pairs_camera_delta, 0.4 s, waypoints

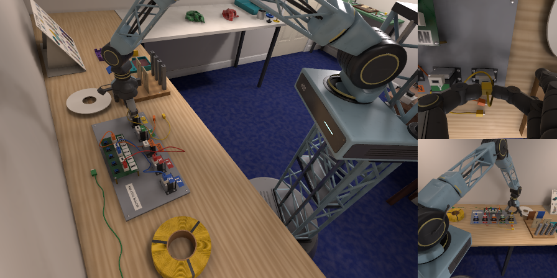R -348 -127 1006, -11 63 77, -50 -70 51, 13, tips 0 -20 158, 30 95 176, 0 16 160, -30 95 176. Base. Camera 762, 12 -68 -72

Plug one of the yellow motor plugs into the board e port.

position x=+1 y=+3 z=+2 rotation rx=+0.6 ry=+1.0 rz=-0.2 grip=-13 thumb thumb_x=+0 thumb_y=+16 thumb_z=-9 index index_x=+0 index_y=+3 index_z=-1 middle middle_x=+0 middle_y=-25 middle_z=-16 ring ring_x=+0 ring_y=+3 ring_z=-2 | base forward=+0 left=+0 turn_left=+0.0
